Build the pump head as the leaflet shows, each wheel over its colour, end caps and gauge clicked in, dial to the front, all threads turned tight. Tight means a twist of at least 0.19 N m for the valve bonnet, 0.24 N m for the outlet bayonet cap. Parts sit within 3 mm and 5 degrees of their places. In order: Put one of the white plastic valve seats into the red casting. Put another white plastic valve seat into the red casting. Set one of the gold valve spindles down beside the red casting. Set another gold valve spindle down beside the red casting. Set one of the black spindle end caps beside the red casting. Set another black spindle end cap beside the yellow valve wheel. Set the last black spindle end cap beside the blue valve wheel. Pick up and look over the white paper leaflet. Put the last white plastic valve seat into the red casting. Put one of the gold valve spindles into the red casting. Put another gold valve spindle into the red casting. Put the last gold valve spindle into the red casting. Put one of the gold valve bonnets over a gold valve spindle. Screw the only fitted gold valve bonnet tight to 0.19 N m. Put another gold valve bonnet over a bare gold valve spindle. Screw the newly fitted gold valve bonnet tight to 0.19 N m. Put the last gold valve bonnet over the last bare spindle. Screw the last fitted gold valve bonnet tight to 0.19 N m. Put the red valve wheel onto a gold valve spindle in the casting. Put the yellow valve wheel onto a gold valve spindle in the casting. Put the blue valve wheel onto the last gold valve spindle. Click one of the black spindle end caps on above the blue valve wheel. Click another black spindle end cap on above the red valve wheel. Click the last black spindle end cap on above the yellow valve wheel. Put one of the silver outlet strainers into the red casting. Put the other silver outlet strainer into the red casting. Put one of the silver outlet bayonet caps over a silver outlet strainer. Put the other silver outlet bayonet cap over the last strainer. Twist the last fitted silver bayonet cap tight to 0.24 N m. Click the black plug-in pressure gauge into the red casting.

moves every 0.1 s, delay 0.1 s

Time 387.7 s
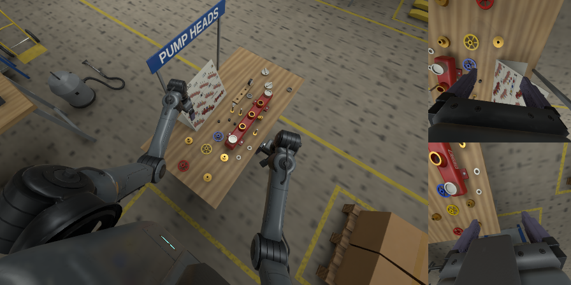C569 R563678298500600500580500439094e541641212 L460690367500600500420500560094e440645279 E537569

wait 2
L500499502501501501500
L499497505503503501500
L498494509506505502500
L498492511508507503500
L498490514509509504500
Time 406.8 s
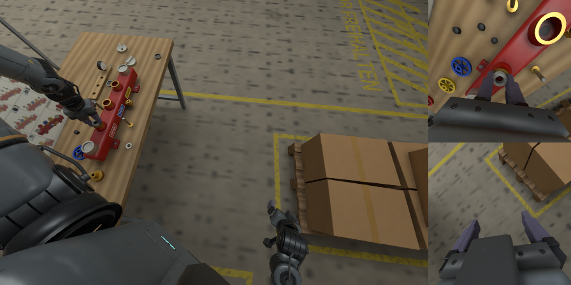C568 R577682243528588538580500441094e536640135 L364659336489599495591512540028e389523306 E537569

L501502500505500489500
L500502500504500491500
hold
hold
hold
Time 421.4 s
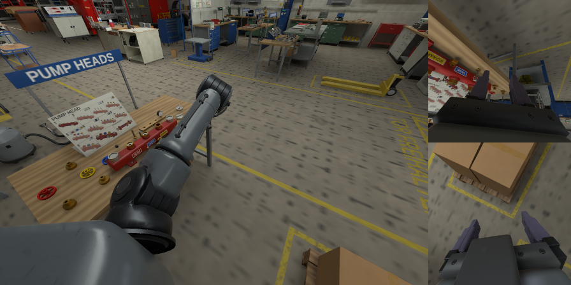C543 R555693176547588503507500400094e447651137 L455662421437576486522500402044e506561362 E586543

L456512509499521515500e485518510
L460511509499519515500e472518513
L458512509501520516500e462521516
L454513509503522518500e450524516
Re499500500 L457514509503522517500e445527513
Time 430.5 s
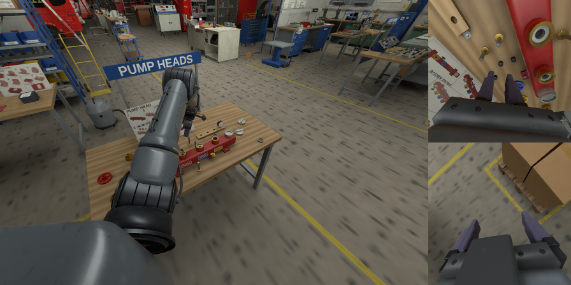C543 R551691179547588503507500400094e442648140 L459663443484599500499500400026e470553372 E586543

L524530508501493486500
L515525505501495489500
L507514502501498494500
hold
hold
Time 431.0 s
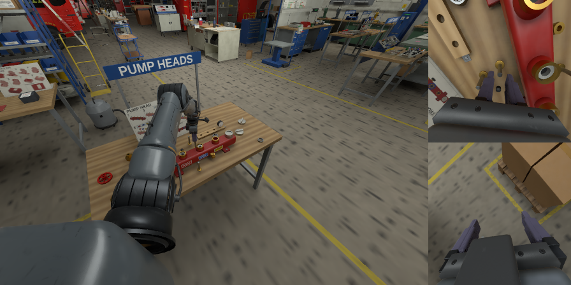C543 R551691179547588503507500400094e442648140 L467674445500600500506500400026e465562374 E586543

hold
L499510500
L499519500
L499521499
L500516500
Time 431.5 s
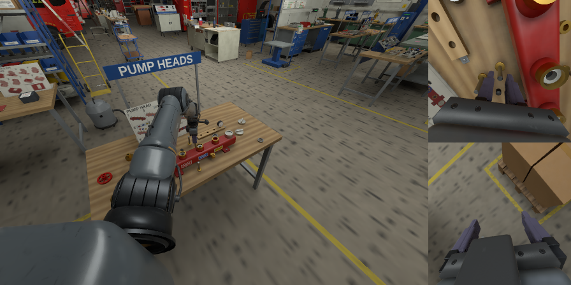C543 R551691179547588503507500400094e442648140 L467680445500600500506500400026e464568375 E586543

L500509501
hold
hold
hold
L500500500500500500474
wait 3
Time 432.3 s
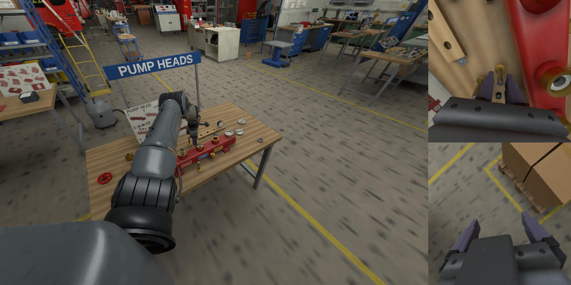C543 R551691179547588503507500400094e442648140 L467682445500600500506500400026e464570375 E586543

hold
hold
hold
hold
L500495500
L500485500
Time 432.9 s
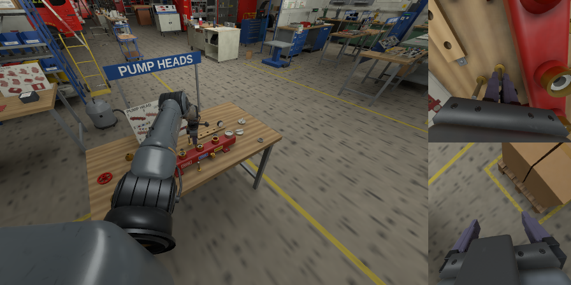C543 R551691179547588503507500400094e442648140 L467681445500600500506500400011e464569375 E586543

L501474500
L501466500
L502460497
L504454493
L507453488
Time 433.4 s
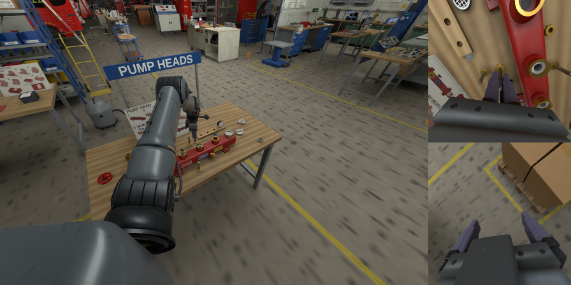C543 R551691179547588503507500400094e442648140 L468662443500600501506501400011e465551372 E586543

L512455481
L517464472
L522476464
L524490459
L525503458
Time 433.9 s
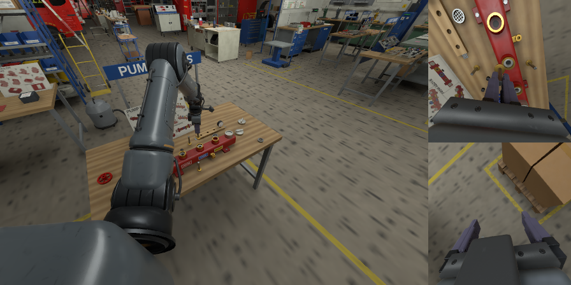C543 R551691179547588503507500400094e442648140 L477646427500600501506501400011e469528362 E586543

L525514459
L523522462
L521529465
L518535469
L516539474
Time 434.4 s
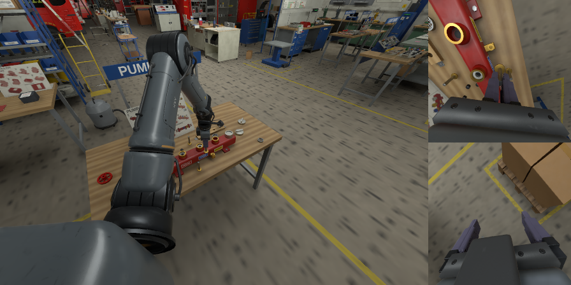C543 R551691179547588503507500400094e442648140 L489659407500600500506500400011e472528361 E586543

L513542479
L509539485
L504532492
L502523497
L501515500
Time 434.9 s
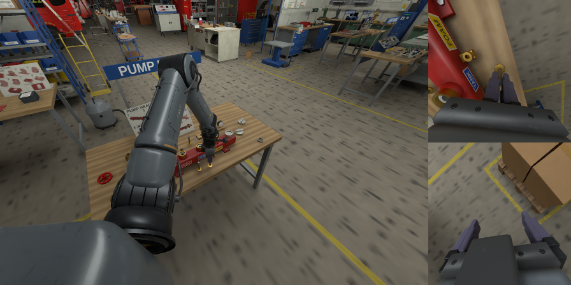C543 R551691179547588503507500400094e442648140 L493678400500600500506500400011e474541368 E586543

L500509501
L500507500
L500505500
hold
hold
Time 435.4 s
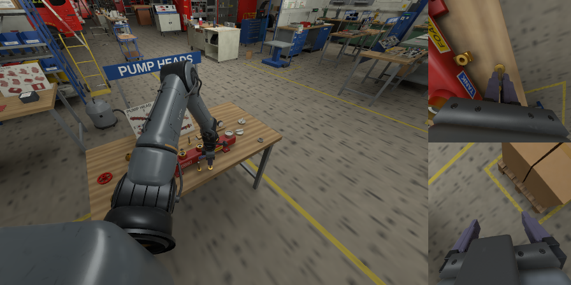C543 R551691179547588503507500400094e442648140 L494682400500600500506500400011e473545369 E586543

L500500500500499500515
hold
hold
hold
hold
hold
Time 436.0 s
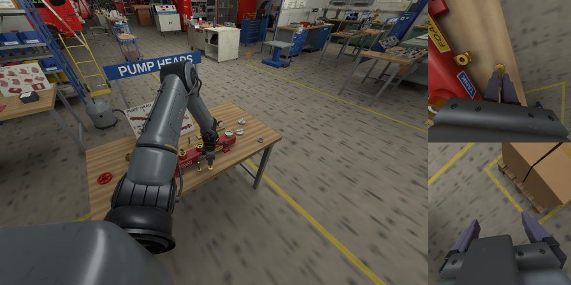C543 R551691179547588503507500400094e442648140 L494682400500600500507500400025e473545369 E586543

L500498500
L500490500
L499480501500499500500
L496472506500493499500
L492469513500486498500
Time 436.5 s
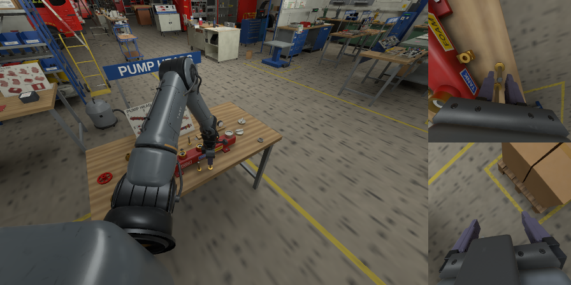C543 R551691179547588503507500400094e442648140 L493676400500600500509500400026e473538367 E586543

L483473526500479498500
L474480538501474497500
L469487545501472497500
L468493546501472497500
L468497546502472497500
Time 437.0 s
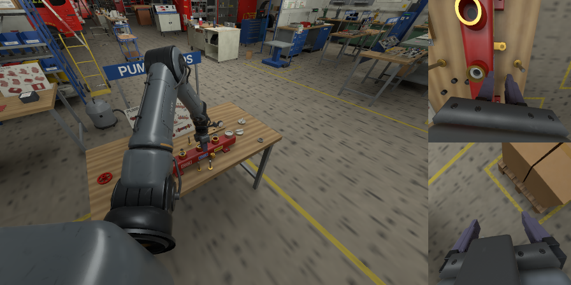C543 R551691179547588503507500400094e442648140 L481664418504600502551500414026e463537367 E586543

L468500546503472498500
L467504547503471498500
L468507546503472498500
L469510544503473499500
L471514541504474499500
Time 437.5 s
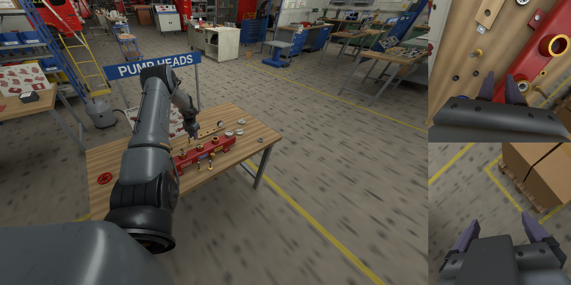C543 R551691179547588504507500400094e442648141 L463666444506599509588500453026e456553372 E586543

L478517531503479499500
L486517519502485500500
L494511509502492500500
hold
L500500501
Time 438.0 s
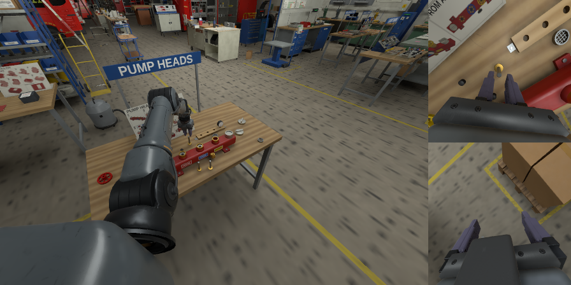C543 R551691179547588503507500400094e442648140 L455673456503599514598500481026e456566374 E586543

hold
L500501500
L500509500
L500517500
L500520499
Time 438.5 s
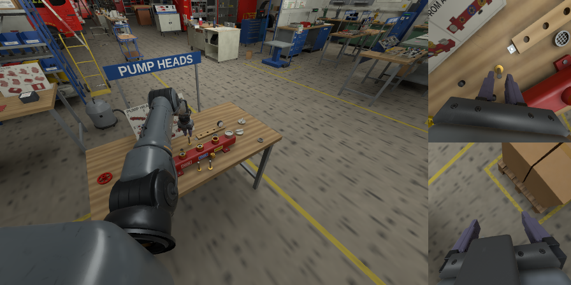C543 R551691179547588503507500400094e442648140 L455676456503599515598500481026e456570374 E586543

L500517499
L500510500
hold
hold
hold
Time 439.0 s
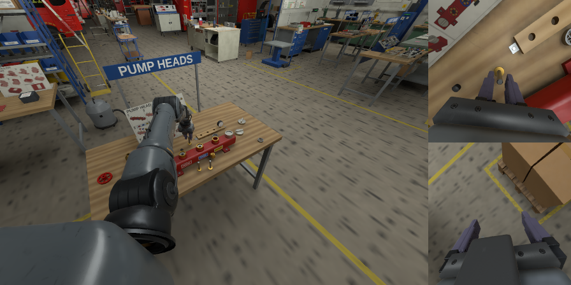C543 R551691179547588503507500400094e442648140 L455681456503599515598500480026e457574374 E586543

L500500500500500500474
hold
hold
hold
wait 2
L500498500
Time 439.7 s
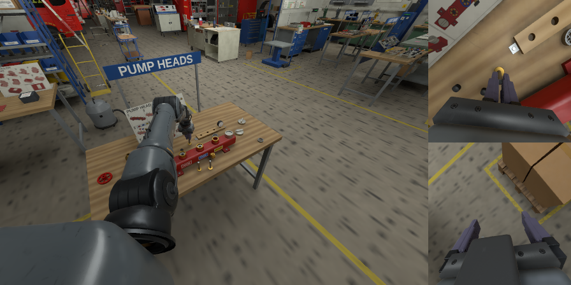C543 R551691179547588503507500400094e442648140 L455681456503599515598500480011e457574374 E586543

L500490500
L499480500500501500500
L499469499500505500500
L500462495500509500500
L500458486500513500500
